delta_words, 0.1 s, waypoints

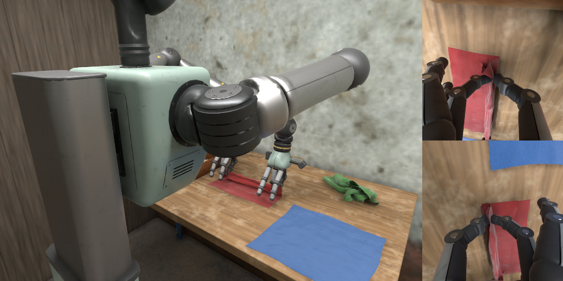R 231 485 863, -9 99 -11, -65 -14 -75, 0, tips 0 -12 145, 23 78 145, 0 3 143, -23 90 140. L 60 484 1017, -9 99 -10, 64 14 75, 0, tips 0 9 143, 23 -78 145, 0 -8 145, -23 -78 145. Base. Camera 520, -1 32 95, 100 2 0

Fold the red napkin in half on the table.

R left 6 up 26 near 7 tipaway 0t500521489i500501500m500478486r500501500 L left 6 up 26 near 7 tipaway 0t500486492i500500500m500526485r500500500 B500500500
